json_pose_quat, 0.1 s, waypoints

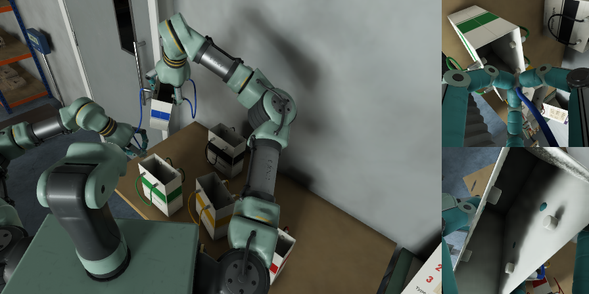R 566 -1 1338, 41 20 -89, 1 -98 -22, 68, tips 0 -49 146, 35 21 146, -28 23 144. L 523 98 1111, 24 -53 -81, 86 -28 43, 6, tips 0 14 132, 8 -5 132, -9 -6 132. Base. Camera -170 -163 1801, 73 0 -68, 5 -100 6
{"right": {"position": [0.566, -0.001, 1.338], "rotation": [0.108, -0.971, 0.019, -0.211], "gripper": 0.068, "thumb": [0.000, -0.049, 0.146], "index": [0.035, 0.021, 0.146], "middle": [-0.028, 0.023, 0.144]}, "left": {"position": [0.523, 0.098, 1.111], "rotation": [0.302, 0.797, 0.521, -0.047], "gripper": 0.006, "thumb": [0.000, 0.014, 0.132], "index": [0.008, -0.005, 0.132], "middle": [-0.009, -0.006, 0.132]}, "base": [0.000, 0.000, 0.000]}

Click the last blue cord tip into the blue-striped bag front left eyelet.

{"right": {"position": [0.566, 0.000, 1.337], "gripper": 0.054, "thumb": [0.000, -0.038, 0.146], "index": [0.030, 0.011, 0.145], "middle": [-0.026, 0.019, 0.144]}, "left": {"position": [0.528, 0.147, 1.154], "rotation": [0.360, 0.846, 0.392, -0.032], "gripper": 0.005, "thumb": [0.000, -0.003, 0.119], "index": [-0.013, 0.007, 0.110], "middle": [0.013, 0.007, 0.110]}}
